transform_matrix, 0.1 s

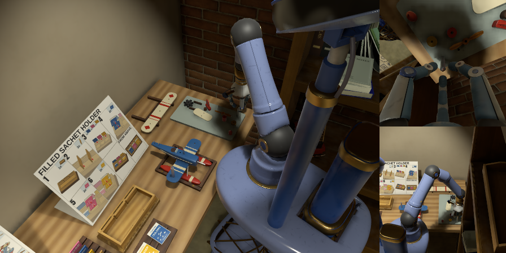R 379 -273 81, -1 1 -100, 71 -71 -1, 26, tips 0 -21 147, 18 11 147, -18 11 147. Base. Camera -171 614 1075, 48 -48 -74, -74 -67 -5
matrix: 0.707 0.707 -0.007 0.379 0.708 -0.707 0.006 -0.273 -0.001 -0.009 -1.000 0.081; gripper: 0.026; thumb: 0.000 -0.021 0.147; index: 0.018 0.011 0.147; middle: -0.018 0.011 0.147
base: 0.000 0.000 0.000

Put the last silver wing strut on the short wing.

matrix: 0.706 0.709 -0.005 0.379 0.709 -0.706 0.012 -0.273 0.005 -0.013 -1.000 0.064
